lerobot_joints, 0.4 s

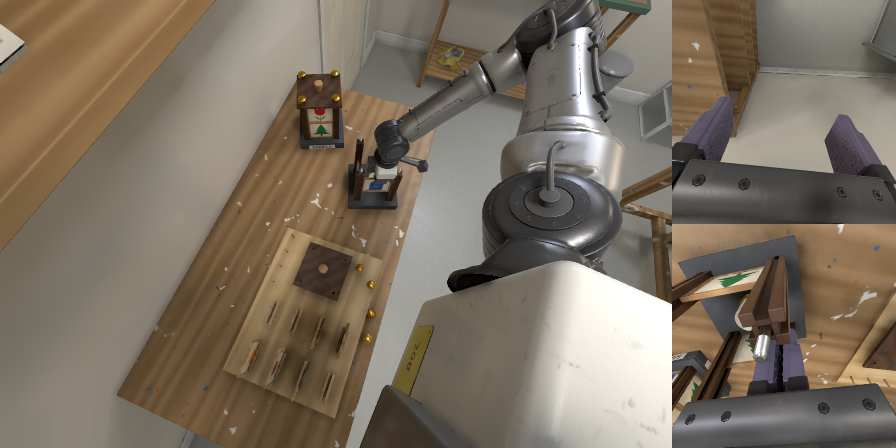R joints 62 89 -112 116 62 -47 12, 263 -489 162, 0 0 -100, -45 89 0, 4. L joints 77 101 -104 122 77 -66 23, 279 518 287, 0 0 -100, 0 100 0, 94. Torso joints 618. Base. Head -62 68. Camera 186 -50 861, 17 -33 -93, -89 -46 0
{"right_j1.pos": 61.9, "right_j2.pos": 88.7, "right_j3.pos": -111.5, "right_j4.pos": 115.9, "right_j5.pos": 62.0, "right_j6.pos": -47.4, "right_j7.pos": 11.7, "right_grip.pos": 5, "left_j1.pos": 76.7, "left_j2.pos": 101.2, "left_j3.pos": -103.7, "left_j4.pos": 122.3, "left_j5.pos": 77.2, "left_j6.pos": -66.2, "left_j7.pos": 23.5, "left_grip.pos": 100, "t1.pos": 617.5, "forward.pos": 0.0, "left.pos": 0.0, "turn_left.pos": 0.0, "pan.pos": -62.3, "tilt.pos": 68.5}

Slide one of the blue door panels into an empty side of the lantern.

{"right_j1.pos": 57.2, "right_j2.pos": 82.7, "right_j3.pos": -113.4, "right_j4.pos": 109.3, "right_j5.pos": 58.4, "right_j6.pos": -41.0, "right_j7.pos": 15.6, "right_grip.pos": 0, "left_j1.pos": 76.7, "left_j2.pos": 101.2, "left_j3.pos": -103.7, "left_j4.pos": 122.3, "left_j5.pos": 77.2, "left_j6.pos": -66.1, "left_j7.pos": 23.5, "left_grip.pos": 100, "t1.pos": 617.6, "forward.pos": 0.0, "left.pos": -0.1, "turn_left.pos": 0.0, "pan.pos": -62.3, "tilt.pos": 68.5}
